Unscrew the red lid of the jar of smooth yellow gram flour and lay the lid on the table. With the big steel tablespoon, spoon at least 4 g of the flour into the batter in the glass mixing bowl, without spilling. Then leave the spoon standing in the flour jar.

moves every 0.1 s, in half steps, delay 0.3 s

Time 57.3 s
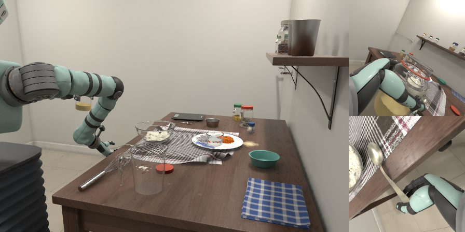C514 R430621578536514592537588471022t513521605i517556605m503556605e443538526 L390562604573525436433504426073t512509603i517420605m503426607e288562565

Rt500505500i500495500m500495500
Rt500505500i500494500m500495500
Rt500505500i500494500m500495500
Rt500505500i500494500m500494500
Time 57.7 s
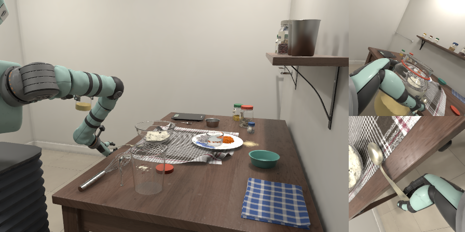C514 R430621578536514592537588471010t513526605i517549605m503549605e443538526 L390562604573525436433504426073t512509603i517420605m503426607e288562565

Rt500505500
Rt500503499m500499499
Rt501516493i499489495m501496497
Rt504530483i498480489m501491494
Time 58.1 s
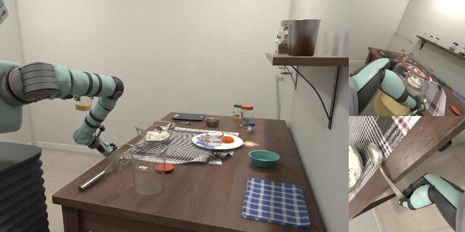C514 R430621578536514592537588471000t513531605i518544606m503543606e443538526 L390562604573525436433504426073t512509603i517420605m503426607e288562565

Rt506538474i497473483m501488492
Rt505537475
Rt505536477m500488493 L499496497502500501500
R496492498i497472483 L499496497504500500500
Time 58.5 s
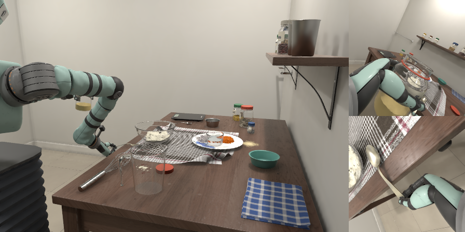C514 R430621578536514592537588471000t513533604i517542605m504541604e443538526 L390562604573525436433504426073t512509603i517420605m503426607e288562565

R494484499 L497494496509500500500
R490474497 L497494496513500500500
R486464497 L497494496519500498500t503457501i499529499
R480456495501496503500 L500494496522500496500
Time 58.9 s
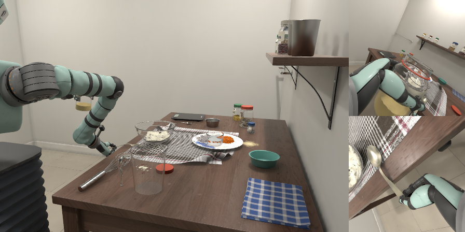C514 R430621578536515592537588471000t514535604i518542606m504541604e443537526 L390562604573526436433505426073t512509603i517420605m503426607e288562565

R474448489498490508500 L500496496524500496500
R472446484497484514500 L498496495526500497500
R471448478496478521500 L498496495528500498500
R471448472495472524500 L498496495528500498500e501502498
